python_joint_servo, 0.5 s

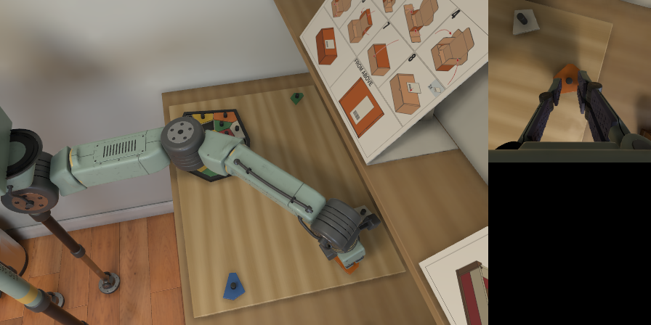R joints 3 100 91 57 -79 -86 113, 878 -334 59, 36 5 -93, 13 -99 0, 26. Torso joints 595. Base. Camera 542 -578 859, 19 58 -80, 95 -31 0
arm.servo_j([0.051, 1.745, 1.594, 0.990, -1.383, -1.501, 1.965])
arm.gripper.move(0.026)
torso.move(0.595)
base.move(0.000, 0.000, 0.000)

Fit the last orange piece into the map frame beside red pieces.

arm.servo_j([0.052, 1.727, 1.598, 0.977, -1.368, -1.483, 1.972])
